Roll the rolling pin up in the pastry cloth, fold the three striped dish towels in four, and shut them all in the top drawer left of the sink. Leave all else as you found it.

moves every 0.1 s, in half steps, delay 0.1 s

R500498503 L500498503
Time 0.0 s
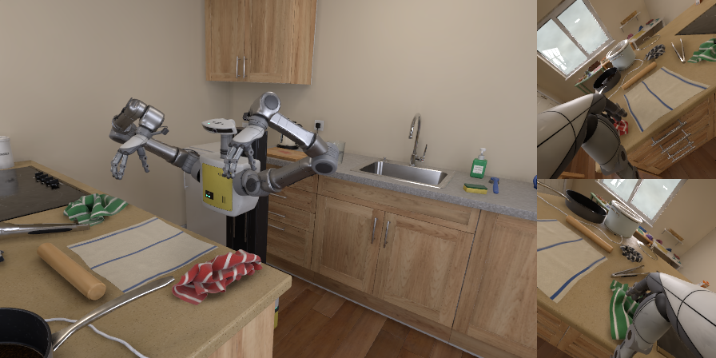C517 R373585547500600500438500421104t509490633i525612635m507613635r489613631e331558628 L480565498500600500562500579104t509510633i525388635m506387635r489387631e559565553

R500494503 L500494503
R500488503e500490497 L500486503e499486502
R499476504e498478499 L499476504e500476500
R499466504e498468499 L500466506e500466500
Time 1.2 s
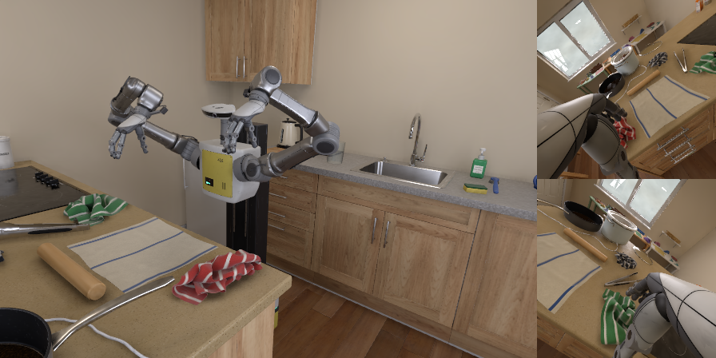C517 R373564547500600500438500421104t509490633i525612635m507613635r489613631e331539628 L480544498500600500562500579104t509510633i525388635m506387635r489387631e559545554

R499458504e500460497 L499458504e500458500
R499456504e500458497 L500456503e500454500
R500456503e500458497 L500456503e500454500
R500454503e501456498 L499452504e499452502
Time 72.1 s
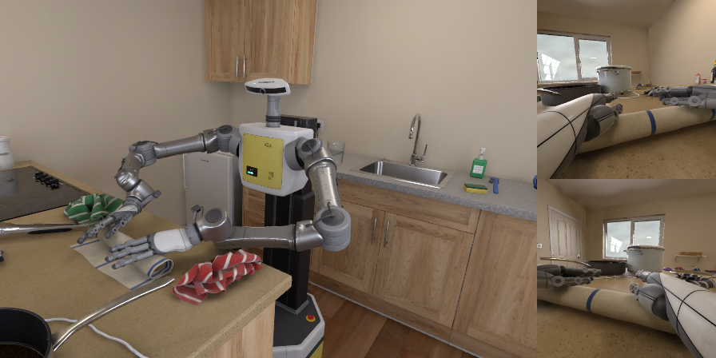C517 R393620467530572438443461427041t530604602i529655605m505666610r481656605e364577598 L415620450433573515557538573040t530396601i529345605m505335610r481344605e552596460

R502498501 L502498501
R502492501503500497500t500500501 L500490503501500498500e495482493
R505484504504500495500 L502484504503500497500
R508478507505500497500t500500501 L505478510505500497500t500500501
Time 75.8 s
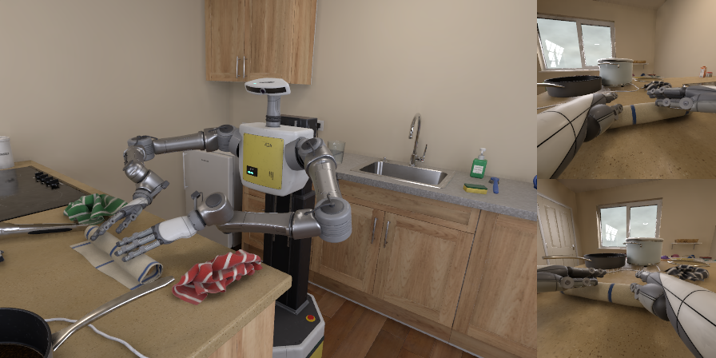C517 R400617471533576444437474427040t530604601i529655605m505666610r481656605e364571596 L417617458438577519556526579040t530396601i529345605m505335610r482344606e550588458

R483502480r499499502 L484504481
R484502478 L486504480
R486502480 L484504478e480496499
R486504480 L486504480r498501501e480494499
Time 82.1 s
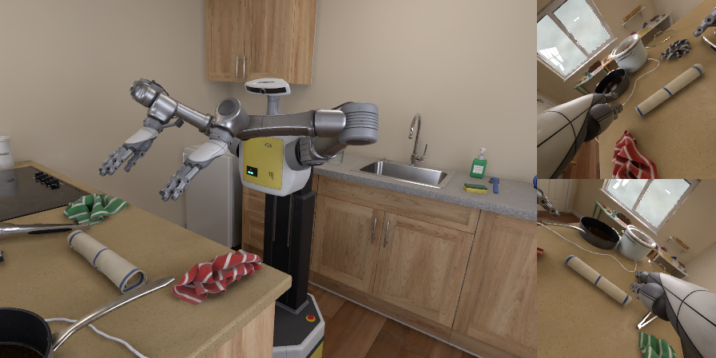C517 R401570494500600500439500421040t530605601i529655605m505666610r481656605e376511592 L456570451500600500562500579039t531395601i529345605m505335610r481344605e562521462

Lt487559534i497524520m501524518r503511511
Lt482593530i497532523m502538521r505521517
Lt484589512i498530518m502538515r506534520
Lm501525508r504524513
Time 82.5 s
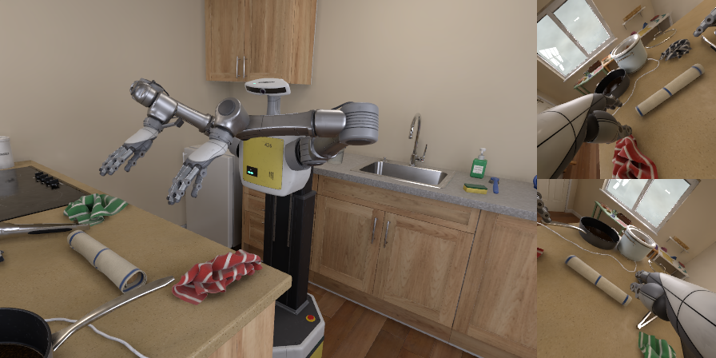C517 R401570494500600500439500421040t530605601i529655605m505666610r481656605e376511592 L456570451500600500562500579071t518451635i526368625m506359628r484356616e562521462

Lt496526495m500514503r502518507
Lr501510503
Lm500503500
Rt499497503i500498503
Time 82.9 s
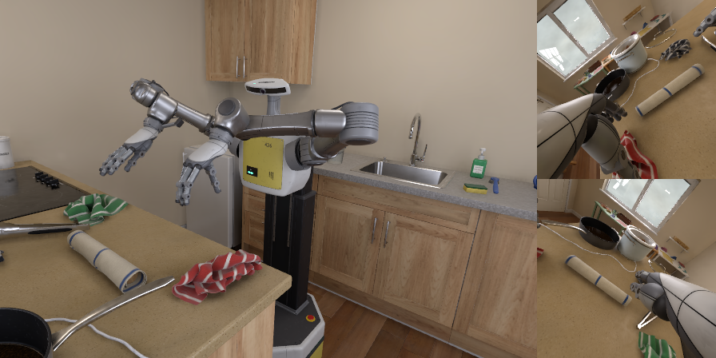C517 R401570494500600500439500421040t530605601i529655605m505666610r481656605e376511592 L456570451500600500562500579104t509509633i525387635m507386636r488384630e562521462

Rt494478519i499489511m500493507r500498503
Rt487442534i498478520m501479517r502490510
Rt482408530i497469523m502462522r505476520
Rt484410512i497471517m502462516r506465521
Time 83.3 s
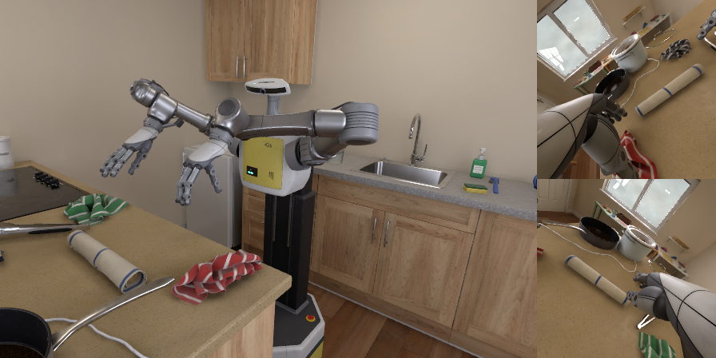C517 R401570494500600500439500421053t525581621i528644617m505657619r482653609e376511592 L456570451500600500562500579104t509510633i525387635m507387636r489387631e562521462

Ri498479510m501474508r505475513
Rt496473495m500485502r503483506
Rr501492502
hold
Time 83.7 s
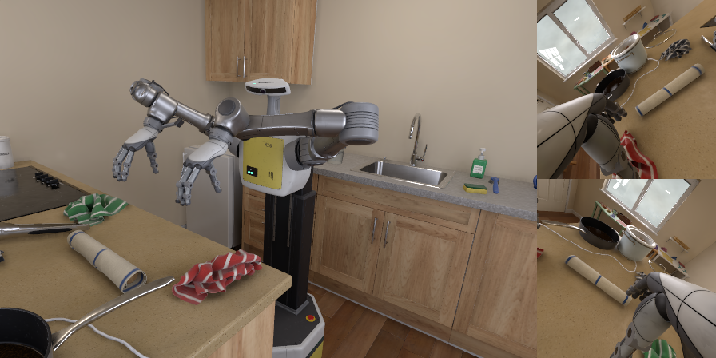C517 R401570494500600500439500421104t509493634i525613634m507616635r488618630e376511592 L456570451500600500562500579104t509510633i525387635m507387636r489387631e562521462

B500504500
B500515500
B501529500
B501543499
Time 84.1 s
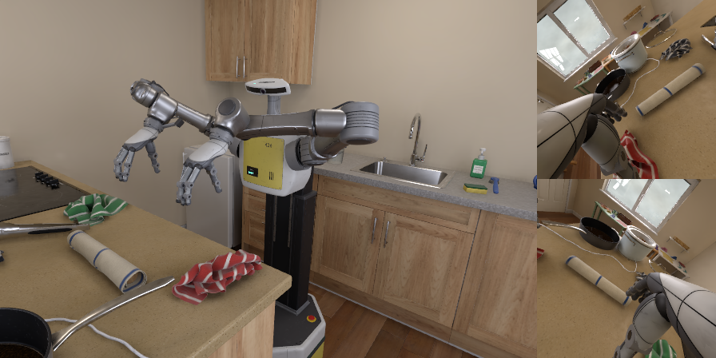C517 R402570494501600500439500421104t509490633i525612635m507613635r489614631e378511591 L457570450501600500562500579104t509510633i525387635m507387636r489387631e564521460

B502553500
B502558500
B502557500
B501550499
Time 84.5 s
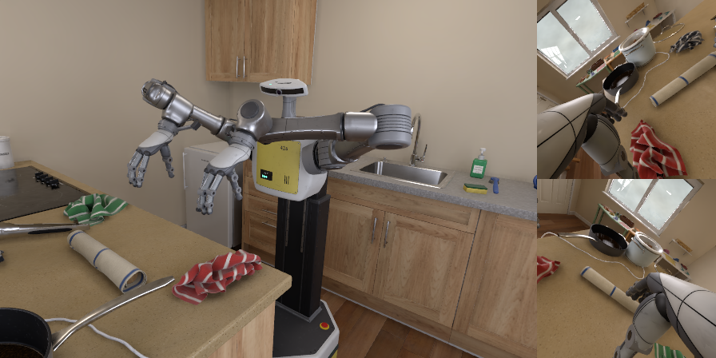C517 R420570479500600500439500421104t509490633i525612635m507613635r489614631e395511577 L475570436500600500562500579104t509510633i525387635m507387636r489387631e580521447

B501540499
B501527500
B500512500
hold
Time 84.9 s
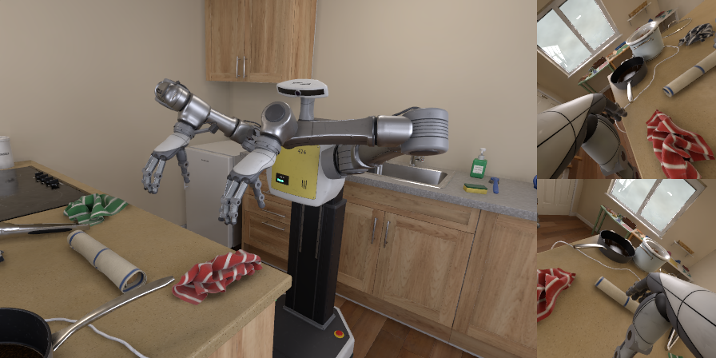C517 R433570468500600500438500421104t509490633i525612635m507613635r489614631e408511567 L488570425500600500562500579104t509510633i525387635m507387636r489387631e593521435

hold
hold
hold
hold
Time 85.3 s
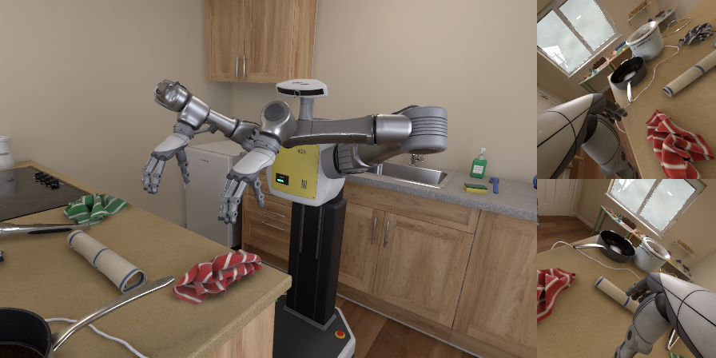C517 R432570469500600500438500421104t509490633i525612635m507613635r489614631e409511566 L487570425501600500562500578104t509510633i525387635m507387636r489387631e594521435

hold
hold
hold
L494500495497512500500t501495501i500505501m500504500r500505500
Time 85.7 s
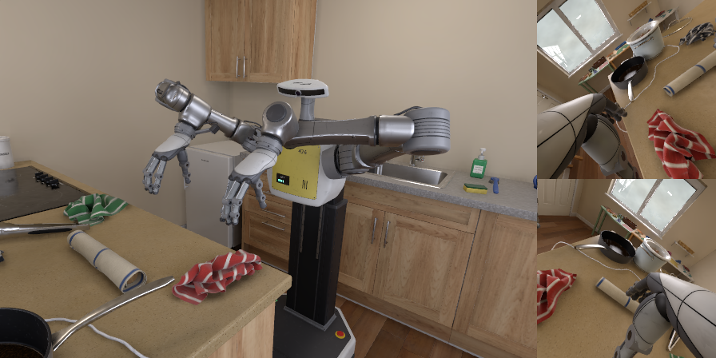C517 R433570468500600500438500421104t509490633i525612635m507613635r489614631e409511566 L488570425500600500562500579104t509510633i525387635m507387636r489387631e594521435

L488502487494526500500t501491501i500509501m500507500r500508500
L486504483493532502500t502489500i500510500m500510499r500510500
L485506484493532502500t502490500i500510500m500510500r500510500
L485510487493530502500t502491500i500510500m500510500r500510500
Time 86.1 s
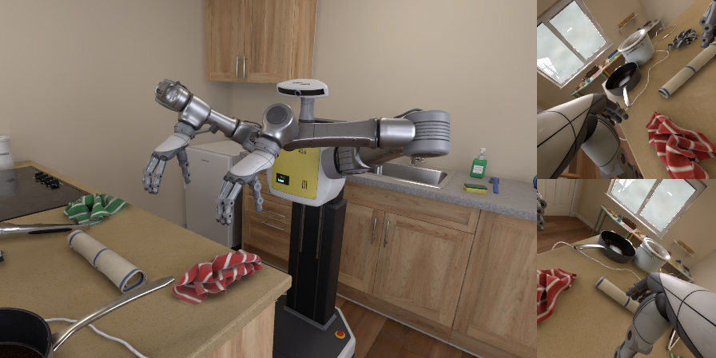C517 R433570468500600500438500421104t509490633i525612635m507613635r489614631e409511566 L486571422500600497573502568089t510501634i525397636m507394635r489395631e595523435

L484512488493530502500t502491500i500510500m500510500r500511500
L484516488493530502500t502490500i500510500m500511500r500511500
L483518486493530502500t502489500i500510500m500511500r500511500
L482518487493530502500t502490500i500511500m500511500r500510500
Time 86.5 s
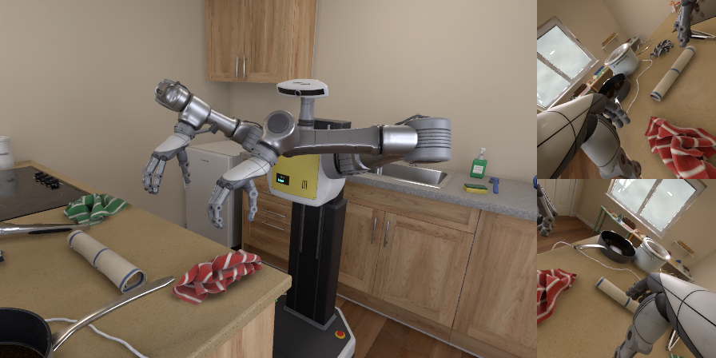C517 R433570468500600500438500421104t509490633i525612635m507613635r489614631e409511566 L482574419498600492587506549064t512489634i525410636m506408635r489409631e595526433

L482520487493530502500t502491500i500511500m500511500r500510500
L481522489493532502500t501491500i500506500m500511500r500505500e487512494
L481522489493532502500t500498500i500505500m500505500r500505500
L481522489492530501500t500498500m500503500r500504500
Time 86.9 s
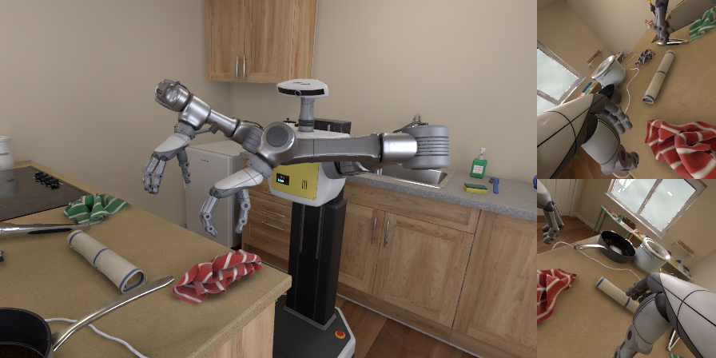C517 R433570468500600500438500421104t509490633i525612635m507613635r489614631e409511566 L478578415495599488596508528038t514477634i525423636m506422635r489421631e594529432

L481524489493530502500t499500500
L481526489494530500500t500494499i499504499m500502499
L479528490494530500500t500498500i500501500m500501500
L472534492493530502500t500498500i500501500
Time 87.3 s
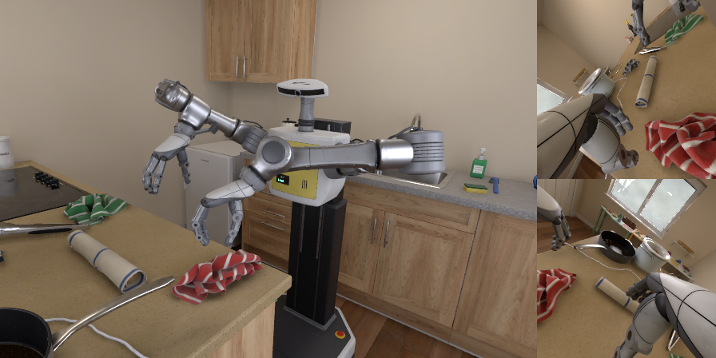C517 R433570468500600500438500421104t509490633i525612635m507613635r489614631e409511566 L473584412492598484599509505032t514474634i525426635m506425635r489425631e590533431

L467540495493528502500i500498500
L464546498493528502500i500499500
L466550500493530499500
L470548498493530499500
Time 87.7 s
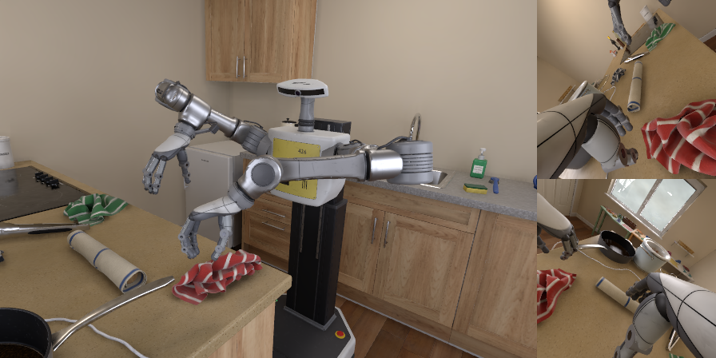C517 R433570468500600500438500421104t509490633i525612635m507613635r489614631e409511566 L466593410487598482598510482031t515473634i525426635m506426635r489425631e583539429

L476546498493528502500e460536494
L484540494496518502500
L491536495497508500500
L494532495
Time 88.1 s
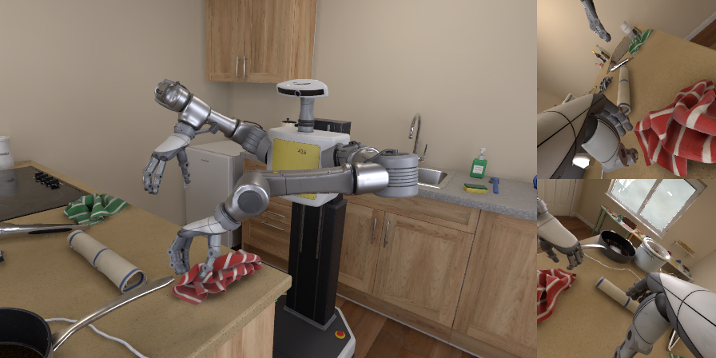C517 R433570468500600500438500421104t509490633i525612635m507613635r489614631e409511566 L460603409483597481593509464031t515473634i525426635m506426635r489425631e576546428

L495532496
L497530497
L497526497
L500514500
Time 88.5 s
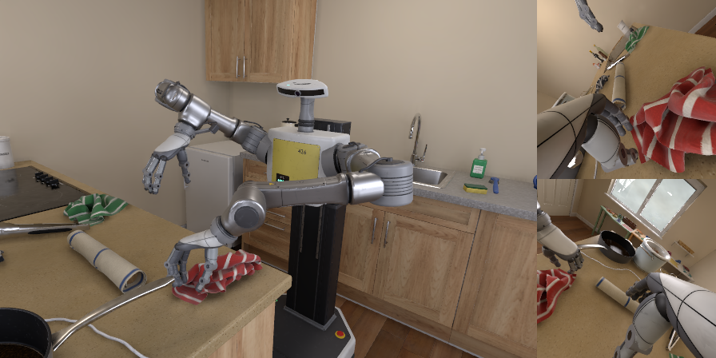C517 R433570468500600500438500421104t509490633i525612635m507613635r489614631e409511566 L459610408483597481592509463031t515473634i525426635m506426635r489425631e574550427

L502502501
hold
hold
L500498503
hold
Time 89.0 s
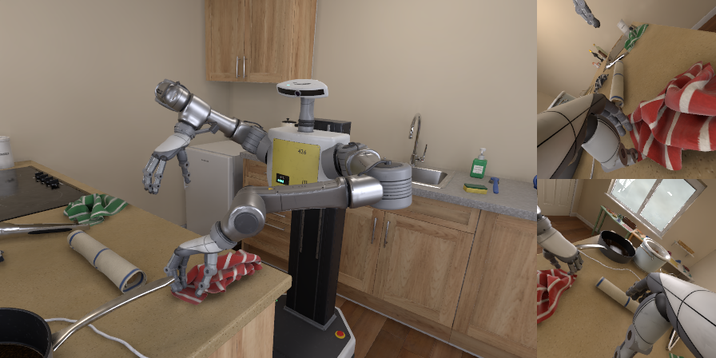C517 R433570468500600500438500421104t509490633i525612635m507613635r489614631e409511566 L459612407483597480592508463031t515473634i525426635m506426635r489425631e574551427

L500500503
L499500502
hold
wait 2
L502502501
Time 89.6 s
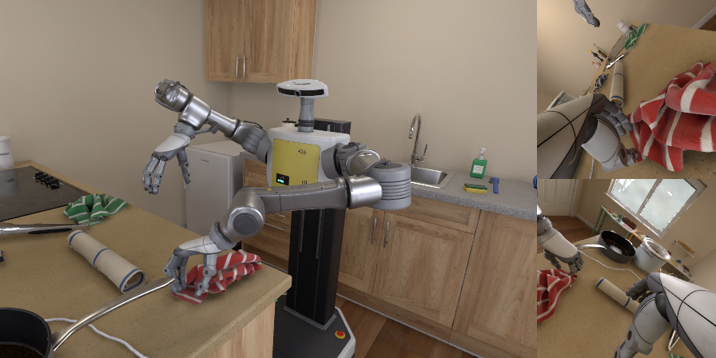C517 R433570468500600500438500421104t509490633i525612635m507613635r489614631e409511566 L458613407483597480592508463031t515473634i525426636m506426635r489425631e573552427

L500508500
L500512500
L500512500
L500512500
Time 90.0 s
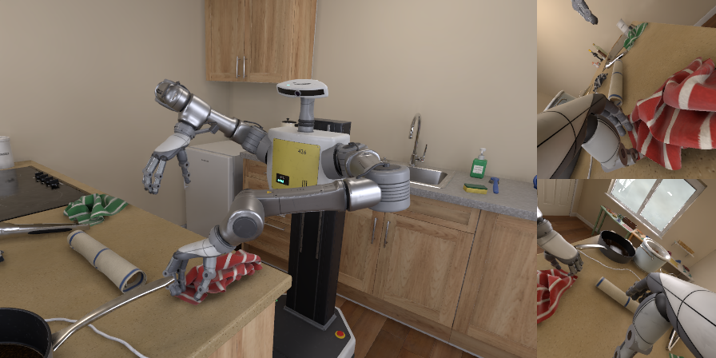C517 R433570468500600500438500421104t509490633i525612635m507613635r489614631e409511566 L458615407483597480592508463031t515473634i525426635m506426635r489425631e573553427

L499512502
Le489500501
hold
hold
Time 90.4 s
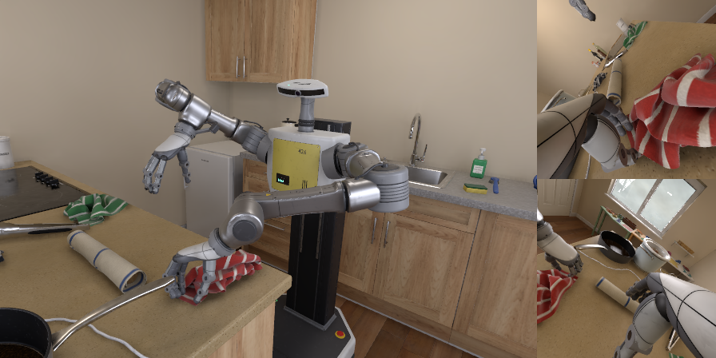C517 R433570468500600500438500421104t509490633i525612635m507613635r489614631e409511566 L458616406483597480592508463031t515473634i525426635m506426635r489425631e572553427

hold
Li500502500m500502500r500501500
Lt501496500i500505500m500505500r500504500
Lt501495500i500505500m500505500
Lt501496500i500506500m500505500r500504500
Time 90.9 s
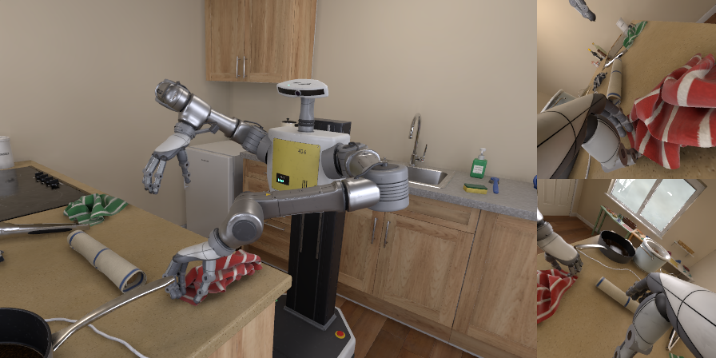C517 R433570468500600500438500421104t509490633i525612635m507613635r489614631e409511566 L458616406483597480592508463027t515473634i525429636m506429635r489428631e572553427

Lt501495500i500505500m500505500r500504500
Lt501495500r500504500
Lt501494500r500504500
Lt501493500
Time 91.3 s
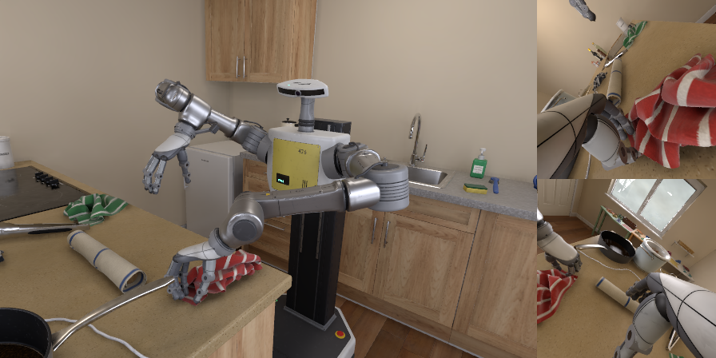C517 R433570468500600500438500421104t509490633i525612635m507613635r489614631e409511566 L458616406484597480592508463020t515471635i525435636m506435635r489433631e572553427

Lt501495499i500502500m500501500r500503500
Lt501489497i499506498m500503499r500505500
Lt502484495i499509497m500505498r500507500
Lt501486497
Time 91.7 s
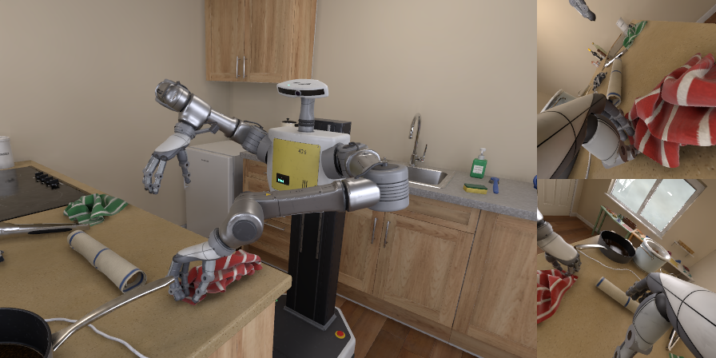C517 R433570468500600500438500421104t509490633i525612635m507613635r489614631e409511566 L458616406484597480592508463011t516465634i524439634m506437635r489438631e572553427

Lt500491497
Lt499497499m500501500
Lt499501501i500500501r500501500
Lt498504501i500498501m500500501
Lt499504501i500498501r500502500
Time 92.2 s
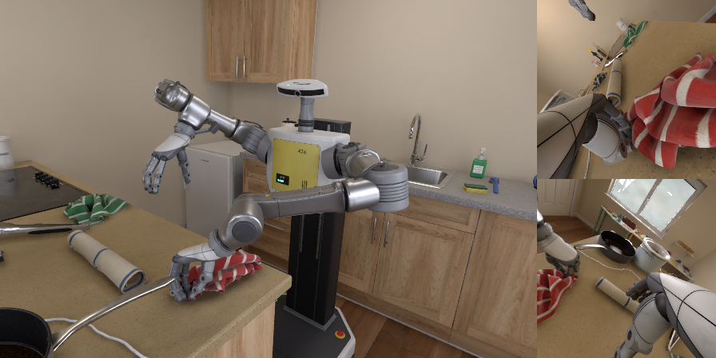C517 R433570468500600500438500421104t509490633i525612635m507613635r489614631e409511566 L458617406483597480592509463000t518456631i524443633m506440634r489442631e572553427

Lt499500501i500500501m500501501
Lt500495499i500503500m500502500
Lt500492498i500504499m500503499r500501500
L502502501t500491497i500505499m500504499r500502500
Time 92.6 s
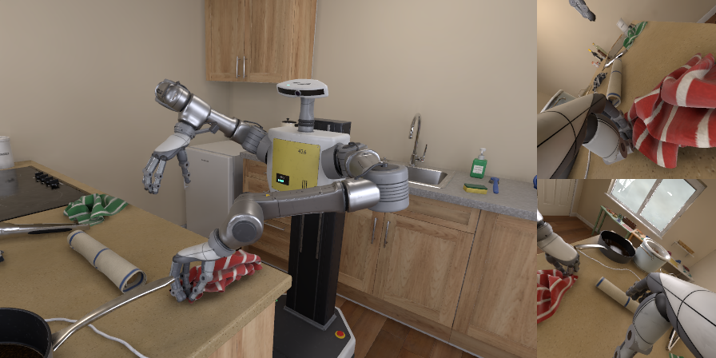C517 R433570468500600500438500421104t509490633i525612635m507613635r489614631e409511566 L458617406483597480592509463000t517457633i524444634m506441635r489444631e572553427

Lt500493498
Lt500494498r500502500
Lt500493498i499505498m500502500r500502500
L503500503t500492498
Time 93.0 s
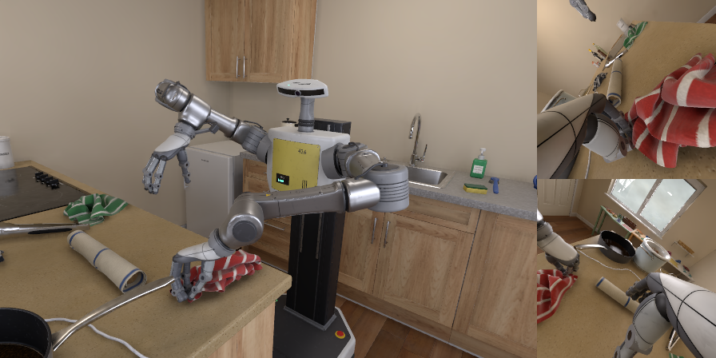C517 R433570468500600500438500421104t509490633i525612635m507613635r489614631e409511566 L458616406483597480592509463000t518455632i525445634m506445634r489447631e572553427

L503492505t500492497
L503482505t500492497i499506498m500502499r500501500
L503476505t500495498i499505498m500501499
L505474507t499498500i499504499m500501500r500501500
L505474507t500497499
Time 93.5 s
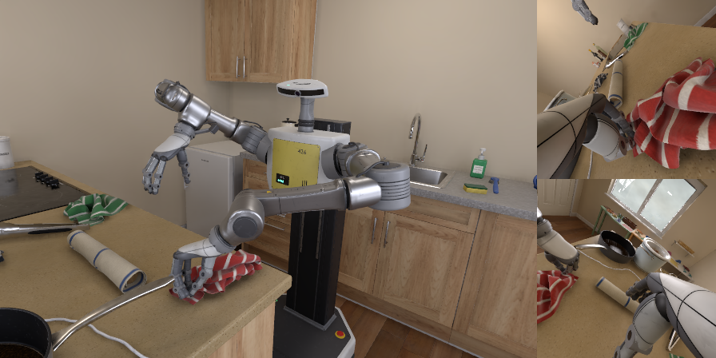C517 R433570468500600500438500421104t509490633i525612635m507613635r489614631e409511566 L458614407483597480592508463000t518454632i525444635m507445634r489448631e573552427

L505474507t500494498i499505498
L505476507t500492497i498507498m500502499
L503478505t500491497m500503499
L502486504t500491497i498507497
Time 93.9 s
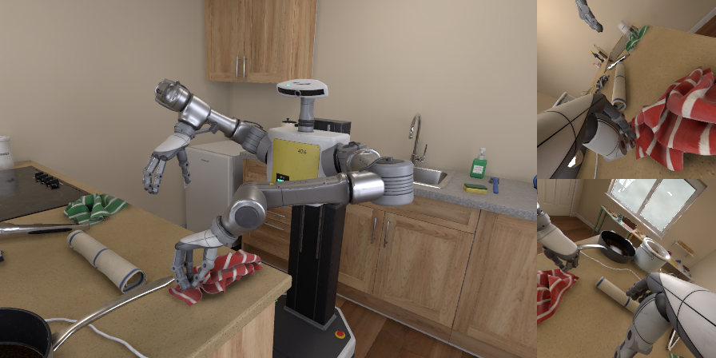C517 R433570468500600500438500421104t509490633i525612635m507613635r489614631e409511566 L459609408483597480592509463000t518455633i525445635m507446635r489448631e575549427

Lt500490497i499508497
Lt501490497
Lt500495498i499505498m499501499r500496500
Lt499500500i499503499m499500500
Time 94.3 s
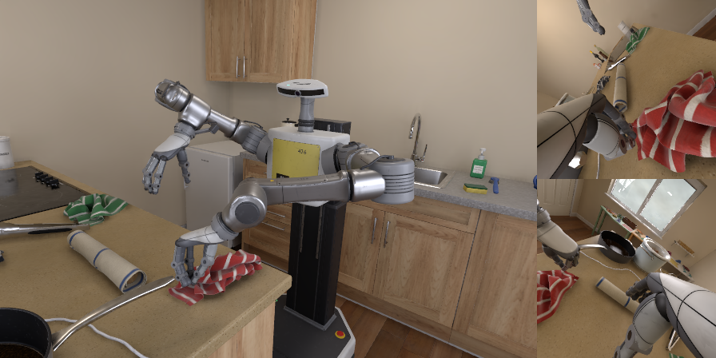C517 R433570468500600500438500421104t509490633i525612635m507613635r489614631e409511566 L459607408483597480592508463000t518454633i525445635m507446635r489448631e575548427

Lt500501500i499502499
Li500501500
L499498502501506498500t499506501i500495501m501493501r500493501
L496500502504510495500t498514501i501486502m501486501r500484501
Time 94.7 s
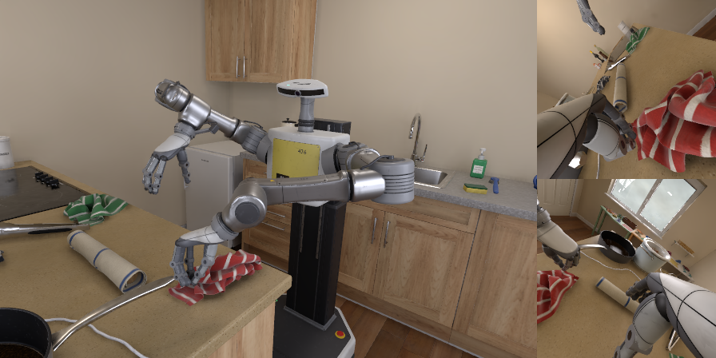C517 R433570468500600500438500421104t509490633i525612635m507613635r489614631e409511566 L459607408483597481592508462000t517456633i525445636m506446635r489444631e575548427

L495500503502510494500t497517500i500481500m500481500r500481500
L495502503502510494500t498512500m500485500r500488499
L496502502504510495500r500494500
L496502502504512495500r500498500
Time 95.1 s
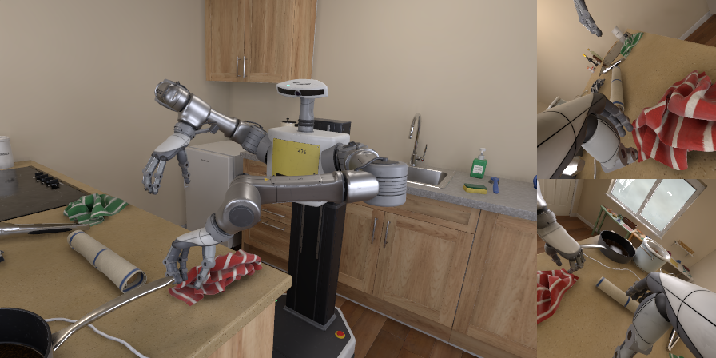C517 R433570468500600500438500421104t509490633i525612635m507613635r489614631e409511566 L458608408486598484589506455031t515473634i525426636m506426635r489425631e571550428

L497504500504512495500
L497504500504510495500
L497506500502510494500
L497506500501510496500
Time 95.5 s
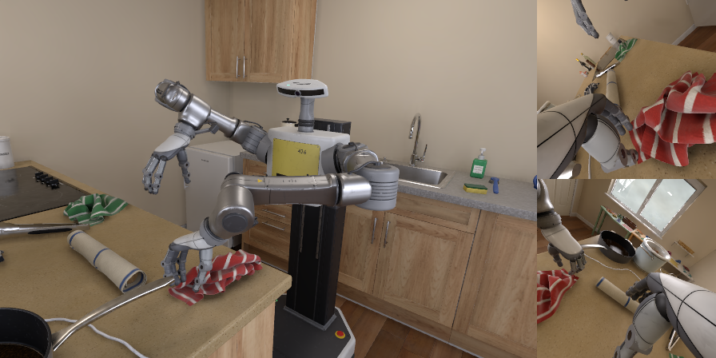C517 R433570468500600500438500421104t509490633i525612635m507613635r489614631e409511566 L457609408488599488585504448033t514474634i525425636m507424635r489424631e566553428

L497508503503506497500
L500510500
L500514500500502500500
L499516502
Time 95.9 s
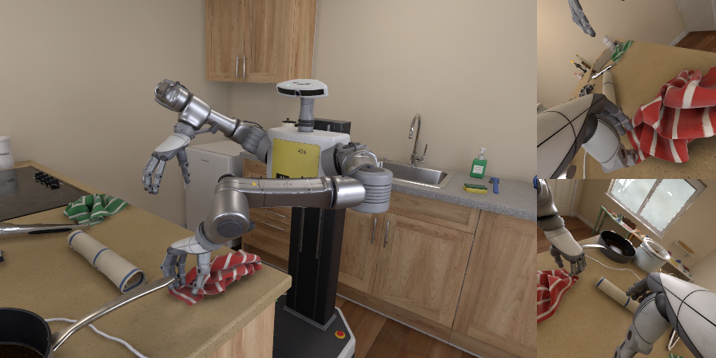C517 R433570468500600500438500421104t509490633i525612635m507613635r489614631e409511566 L457612408489599490583503445033t514474634i525425636m507424635r489424631e563554428

L499516502
L500514500
L500512500
L500508500
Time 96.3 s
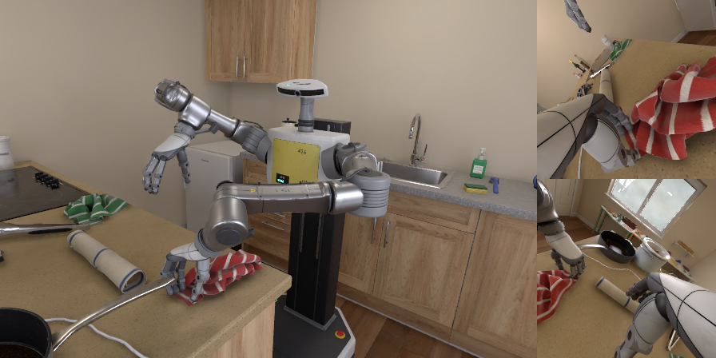C517 R433570468500600500438500421104t509490633i525612635m507613635r489614631e409511566 L456616407489599490583504444033t514474634i525425636m507424635r489424631e562557428

L502506501
L500504503i500499500
hold
hold
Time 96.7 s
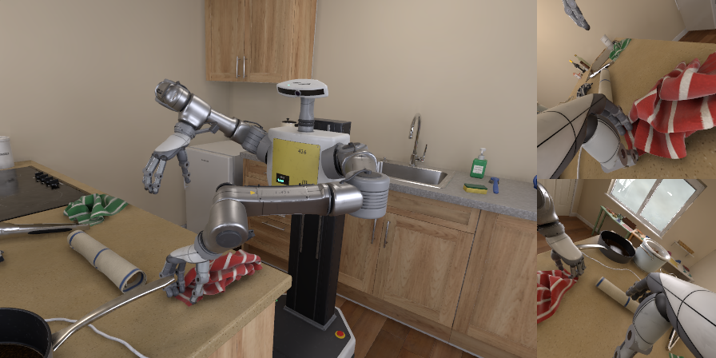C517 R433570468500600500438500421104t509490633i525612635m507613635r489614631e409511566 L456616407489599490583504444033t514475634i525425636m507424635r489424631e561558429

L502504501t500499500i500501500m500501500r500501500
Lt501495500i500505500m500505500r500504500
Lr500505500
Lt501494500i500506500m500505500r500505500
Lt501495500i500505500m500505500r500505500
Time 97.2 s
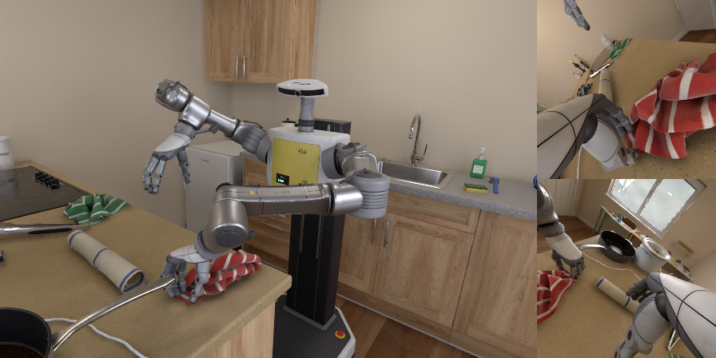C517 R433570468500600500438500421104t509490633i525612635m507613635r489614631e409511566 L456616407489599490583504444027t515472634i525429636m507429635r489428631e561558429

Lt501495500
Lt500496499i500503499m500501499r500504500
Lt501490497i499506498m500503499r500506500
Lt501484496i499508498m500504499r500506500
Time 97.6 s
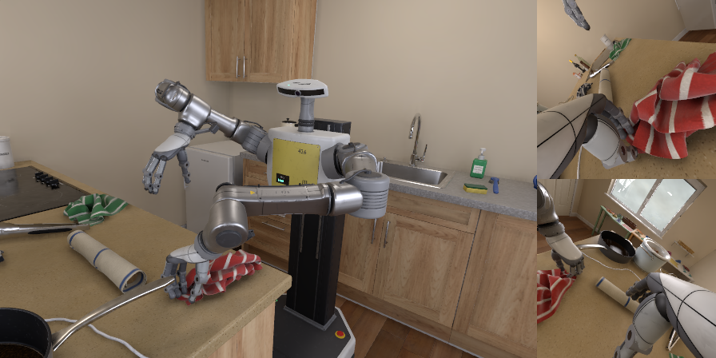C517 R433570468500600500438500421104t509490633i525612635m507613635r489614631e409511566 L456616407489599490583503444019t515469634i525434635m506433635r489434631e561558429

Lt501486496i499507498m500504499
Lt500492498
Lt499499500i500501500r500502500
Lt499503502i500499501
Lt498505502m500500501
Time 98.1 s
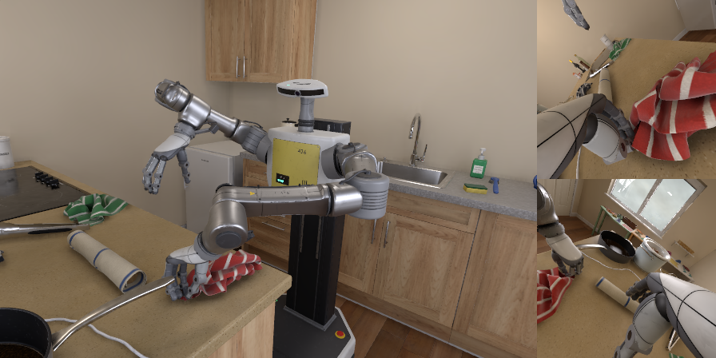C517 R433570468500600500438500421104t509490633i525612635m507613635r489614631e409511566 L456617407489599490583504444000t518455631i524441633m506437634r489440631e561558429

Lt499499500i500502500m500502500r500501500
Lt500493498i500504499m500503500r500502500
Lt500493497i500505499m500503499
Lt500494498r500502500
Lt500495498m500502500
